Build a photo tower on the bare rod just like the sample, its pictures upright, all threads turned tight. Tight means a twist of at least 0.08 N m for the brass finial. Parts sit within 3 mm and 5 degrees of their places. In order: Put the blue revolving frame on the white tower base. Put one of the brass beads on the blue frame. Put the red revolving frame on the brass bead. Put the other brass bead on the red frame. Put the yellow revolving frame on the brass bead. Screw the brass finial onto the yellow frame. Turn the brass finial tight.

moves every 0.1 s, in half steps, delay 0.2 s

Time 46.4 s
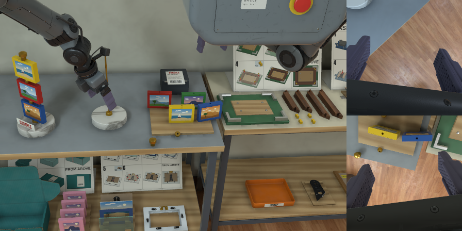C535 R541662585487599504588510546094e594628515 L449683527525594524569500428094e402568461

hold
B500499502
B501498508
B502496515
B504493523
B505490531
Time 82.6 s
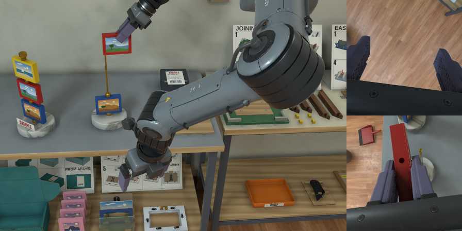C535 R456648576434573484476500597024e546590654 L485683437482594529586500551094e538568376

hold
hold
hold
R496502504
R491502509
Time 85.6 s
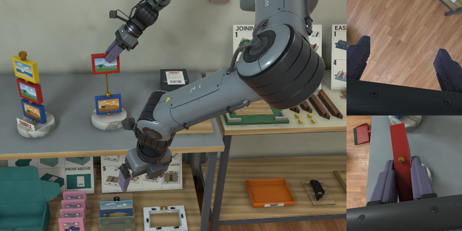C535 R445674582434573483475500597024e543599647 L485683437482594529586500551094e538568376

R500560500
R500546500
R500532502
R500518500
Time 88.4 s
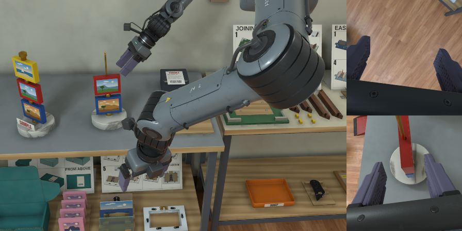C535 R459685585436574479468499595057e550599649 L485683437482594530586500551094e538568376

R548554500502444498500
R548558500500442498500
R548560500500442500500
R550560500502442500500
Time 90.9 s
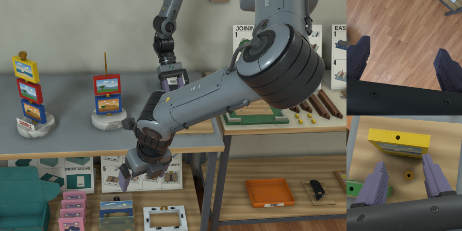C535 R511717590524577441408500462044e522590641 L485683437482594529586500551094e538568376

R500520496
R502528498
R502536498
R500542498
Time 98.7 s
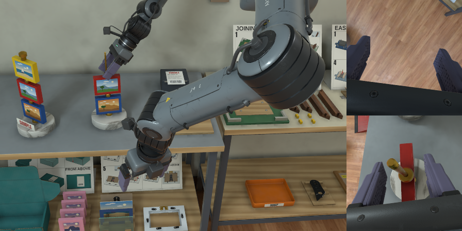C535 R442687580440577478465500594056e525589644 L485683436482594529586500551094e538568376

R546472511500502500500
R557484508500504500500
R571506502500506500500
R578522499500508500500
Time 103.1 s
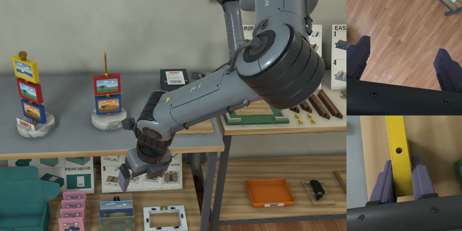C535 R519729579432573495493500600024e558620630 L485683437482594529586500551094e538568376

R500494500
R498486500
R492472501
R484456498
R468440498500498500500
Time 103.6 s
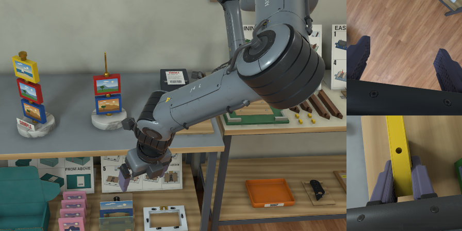C535 R519727579432573495493500600024e558620631 L485683437482594529586500551094e538568376

R451428498500496500500
R437422499500494502500e471454542
R431420498500494502500e466452538
R427422494498494500500
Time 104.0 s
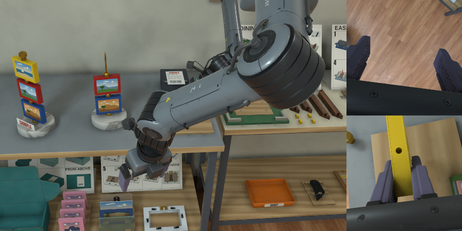C535 R513715579433574495492500600024e555613638 L485683437482594529586500551094e538568376

R425422495498494500500
R425422497500494500500
R425422497500494500500
R425422497500494500500
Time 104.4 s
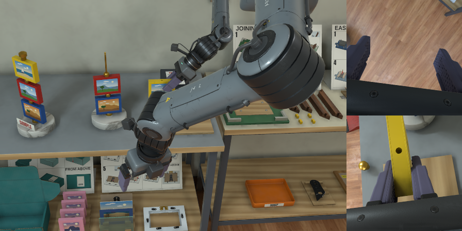C535 R497697578433573491487500599024e549602647 L485683437482594530586500551094e538568376

R425422497500494500500
R425420497500494500500
R427420496498494500500
R427422498500494500500e473454511
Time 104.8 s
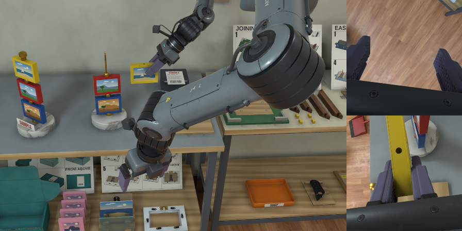C535 R483682577433573489483500599024e545591652 L485683437482594530586500551094e538568376

R427422496500494500500e466456506
R429426496500494500500
R439436497500494500500
R453450497
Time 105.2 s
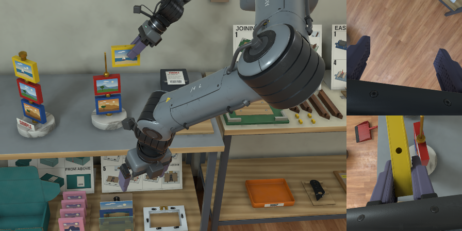C535 R464663576433573485479500598024e539582655 L485683437482594529586500551094e538568376

R470468497500498500500
R482482498
hold
hold
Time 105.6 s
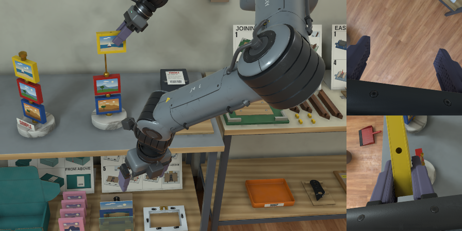C535 R454652575434573483476500597024e534577654 L485683437482594529586500551094e538568376

hold
hold
R497502506
R491502511
R484506518500498500500
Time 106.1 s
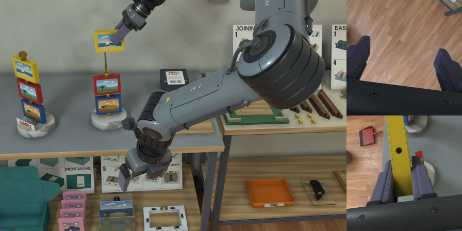C535 R453651575434573483475500597024e534577654 L485683437482594529586500551094e538568376

R481508524
R481512526
R484514520
R491516511
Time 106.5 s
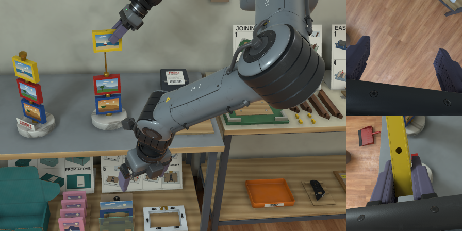C535 R450652578434573483475500597024e534576655 L485683437482594529586500551094e538568376

R496516504
R498514502
R500510500
R500506500
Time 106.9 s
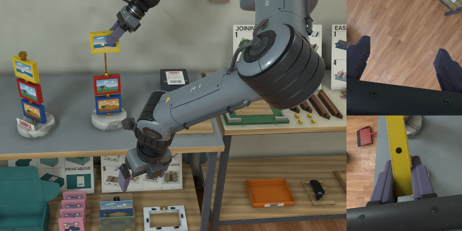C535 R447655582434573483475500597024e535577655 L485683437482594529586500551094e538568376

R500504500
hold
hold
R500500500
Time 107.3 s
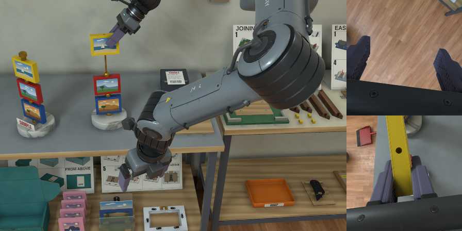C535 R447657582434573483475500597024e535578654 L485683437482594529586500551094e538568376

R500500500500500498500
hold
hold
R500504500
R500510500
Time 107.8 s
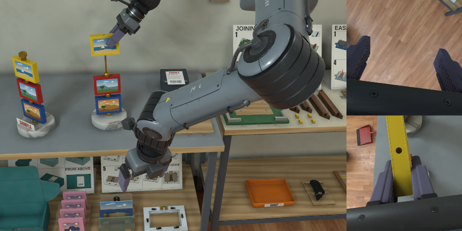C535 R447657582434573483475500597024e534578654 L485683437482594529586500551094e538568376

R500522500
R500532500
R500542500
R500550500
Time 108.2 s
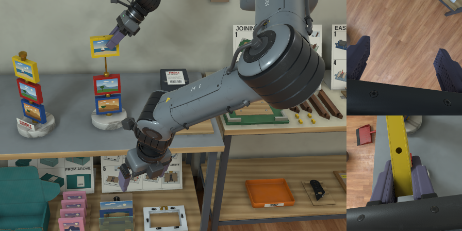C535 R447660582435574483475500597024e534579654 L485683437482594529586500551094e538568376

R502552500
R502546500e490518487
R500536500
R500524500
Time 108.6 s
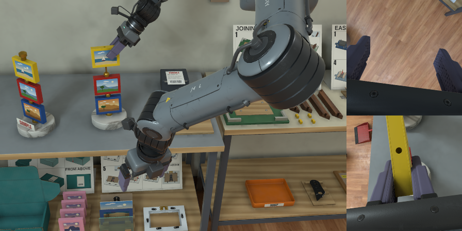C535 R447670582435574483475500597024e533584651 L485683437482594529586500551094e538568376

R500514500
R500508500
hold
hold
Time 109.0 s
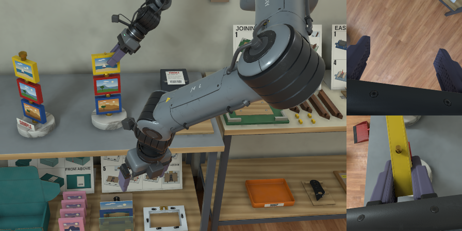C535 R447676582435574483475500597024e532586649 L485683437482594529586500551094e538568376

R502502502500500500532
hold
hold
R500502500
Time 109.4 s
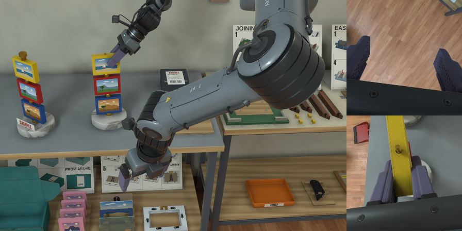C535 R447677582434573482475500597024e532586649 L485683437482594529586500551094e538568376

hold
hold
hold
hold
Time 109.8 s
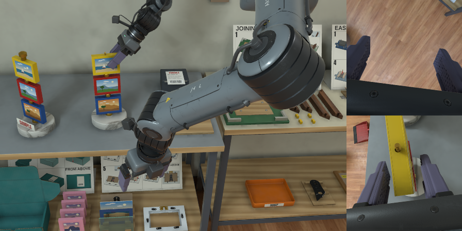C535 R447677582434573482475500597054e532587649 L485683437482594529586500551094e538568376

R500498500
R506492501
R513484505
R525474507
R535464508
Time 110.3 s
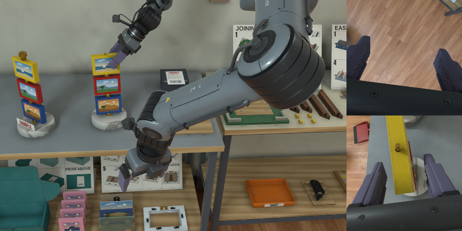C535 R448676582434573483475500597056e532586650 L485683436482594529586500551094e538568376

R543462507502498498500
R546468501504496496500
R547494487505494491500
R545524473509490487500
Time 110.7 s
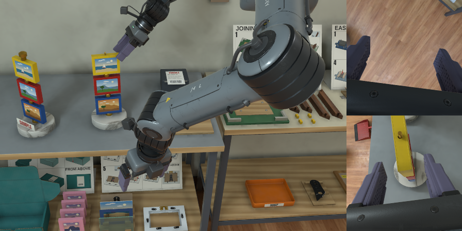C535 R455669584435574482474500597056e538581654 L485683437482594530586500551094e538568376

R542554459510484481500
R540574449511482477500
R540586445515482474500e438540451
R540590443515480474500e435542441
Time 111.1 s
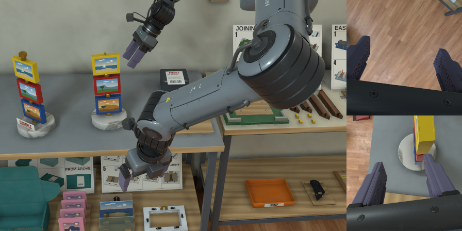C535 R466676577446582482465497593056e537582654 L485683437482594529586500551094e538568376

R538588443515480474500
R542588445515480474500
R542586445515480474500
R540586445515482474500
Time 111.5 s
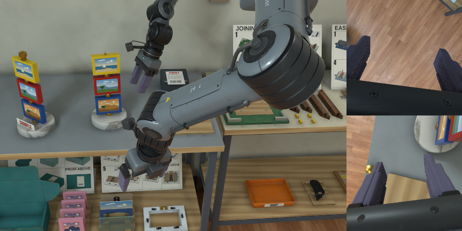C535 R475695565465593486450495587056e524592641 L485683437482594529586500551094e538568376

R540586443513480474500
R540584445513480474500
R537574453513482476500
R529562458512486481500
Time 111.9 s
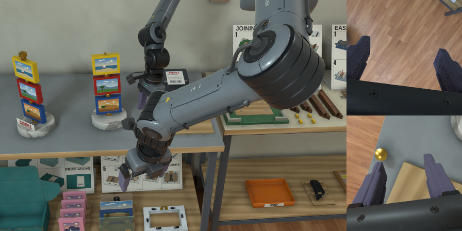C535 R483712554483598491438496579056e515603622 L485683437482594529586500551094e538568376

R521544471509490487500
R514528482505494491500
R506514495
hold
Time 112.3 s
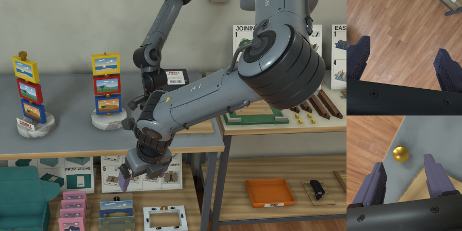C535 R490727544499600499429500571056e511611602 L485683436482594529586500551094e538568376

hold
hold
R498506498500500500490
R498516496
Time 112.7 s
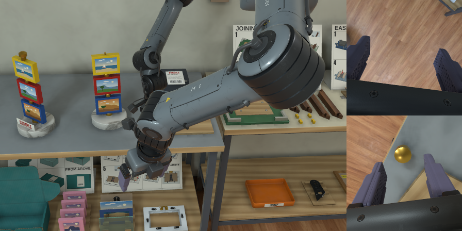C535 R490728544500600500429500570056e511612600 L485683437482594529586500551094e538568376

R497528494
R498536496
R498538496
R498532498
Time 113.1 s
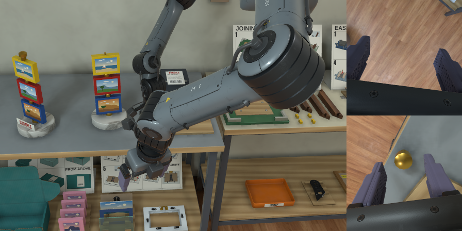C535 R490732543500600500429500570056e512613597 L485683437482594529586500551094e538568376

R500522498
R500512500
hold
hold
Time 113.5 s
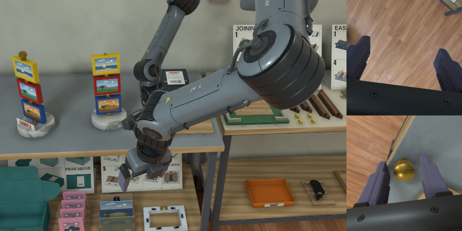C535 R490739543500600500429500570046e513616591 L485683437482594529586500551094e538568376

R500500500
hold
R500500500500498500460
R500500500500498500460
R500500500500500500460
hold
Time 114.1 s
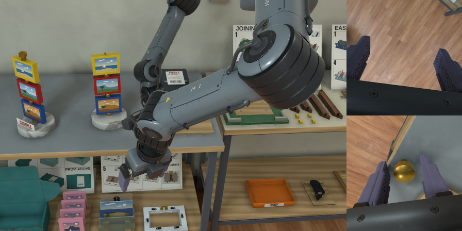C535 R489739543500600500429500570046e514616591 L485683437482594529586500551094e538568376

hold
R500500500500500500465
hold
hold
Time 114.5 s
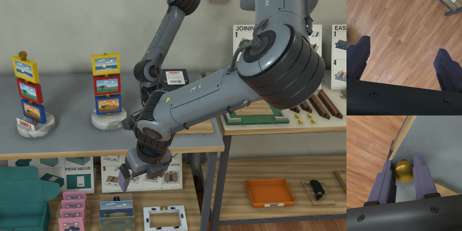C535 R489739543500600500429500570027e514616591 L485683437482594529586500551094e538568376

R500498500
R500492500
R498480502
R494462505500496500500
R489446507500490500500
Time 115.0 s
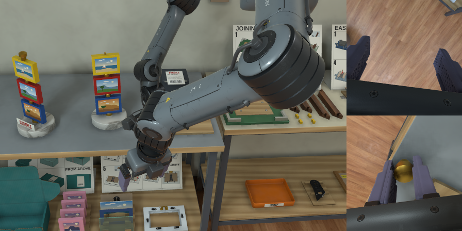C535 R490738543500600500429500570027e513616591 L485683436482594529586500551094e538568376

R481430514500480500500
R476420521500474500500
R470414524500468498500
R469412526500464498500
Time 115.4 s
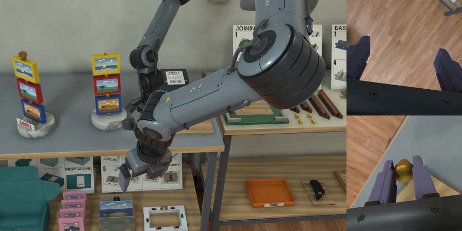C535 R486725545499600500421500562027e509610599 L485683436482594529586500551094e538568376

R467410526502462500500
R467412528502462500500
R467412528500464498500
R465412528500464498500
